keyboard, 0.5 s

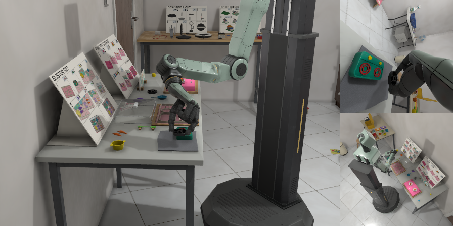R 33 539 1293, -30 80 -52, 87 0 -49, 29, tips 19 24 149, 19 90 150, 8 53 78, -13 50 70. Base. Camera 601, 0 35 94, 100 1 0

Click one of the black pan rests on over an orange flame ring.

> a10 r37 w106 e20 x14 middle 0 1 -1 ring 0 1 -1
